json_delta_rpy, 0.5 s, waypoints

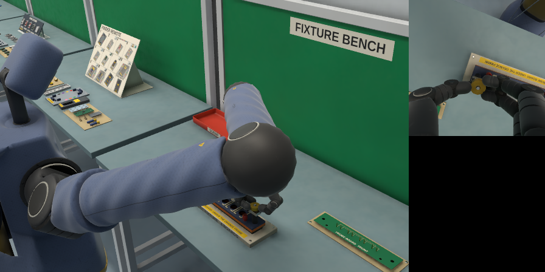R 575 -316 94, 0 0 -100, -40 92 0, 18, tips 0 -21 158, 15 19 160, -15 19 160. Base. Camera -38 -1177 927, 41 77 -49, 87 -50 -5

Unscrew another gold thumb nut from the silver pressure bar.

{"arm": {"position": {"x": 0.5, "y": 1.7, "z": -0.5}, "rotation": {"roll": -0.1, "pitch": 0.0, "yaw": 54.4}, "grip": 0.02, "thumb": {"thumb_x": 0.0, "thumb_y": 6.5, "thumb_z": -3.1}, "index": {"index_x": 0.0, "index_y": -5.0, "index_z": -2.2}, "middle": {"middle_x": 0.0, "middle_y": -4.7, "middle_z": -2.1}}}
